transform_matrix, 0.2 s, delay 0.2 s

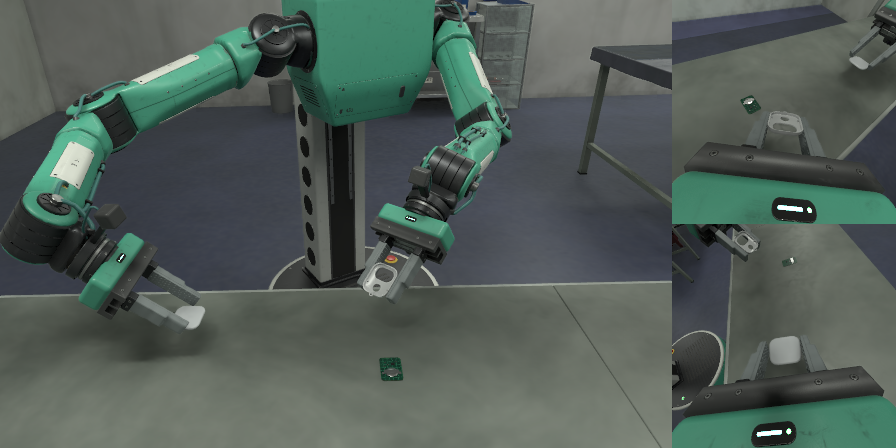R 592 -607 65, 38 67 -63, 85 -53 -6, 47. L 688 -349 68, 28 -77 -58, -94 -34 0, 42. Camera 1183 -674 483, -78 41 -47, 48 88 -3
right matrix: 0.375 0.846 0.379 0.592 0.514 -0.530 0.675 -0.607 0.772 -0.059 -0.633 0.065; gripper: 0.047
left matrix: 0.196 -0.941 0.276 0.688 -0.543 -0.338 -0.769 -0.349 0.817 0.001 -0.577 0.068; gripper: 0.042

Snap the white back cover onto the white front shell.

right matrix: 0.569 0.691 0.446 0.628 0.285 -0.674 0.681 -0.532 0.771 -0.261 -0.580 0.092; gripper: 0.037
left matrix: 0.195 -0.941 0.276 0.689 -0.542 -0.338 -0.769 -0.349 0.817 0.001 -0.576 0.068; gripper: 0.031
